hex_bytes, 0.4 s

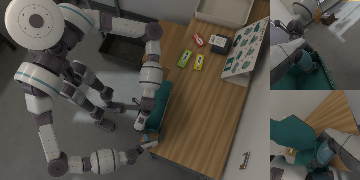R -66 1698 359, 12 20 97, 91 37 -19, 92, tips 25 1 153, 29 113 154, 5 115 154. L -156 1724 374, -1 100 1, 36 0 93, 12, tips 20 -42 152, 30 -75 154, 6 -75 154. Base. Camera 2535, -11 93 35, 99 11 0

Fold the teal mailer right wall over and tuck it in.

7788338218008008005787D581A7EE80080080080D7FF800800800800800800800FFF80F7F9804800800800800800800800800800
